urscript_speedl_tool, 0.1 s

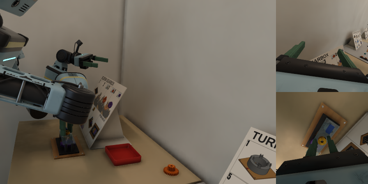R -277 360 901, 0 100 0, 36 0 93, 33. L -184 79 1153, 96 6 -28, -28 18 -94, 110. Base. Camera 428, 1 19 98, 100 -7 0

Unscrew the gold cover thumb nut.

speedl(in_tool([0.000, 0.002, -0.007, -0.01, 0.04, 0.98]), a=5) # right
rq_move(206) # right
speedl(in_tool([0.000, 0.000, 0.000, 0.00, 0.00, 0.00]), a=5) # left
rq_move(0) # left
set_base([0.000, 0.000, 0.00])
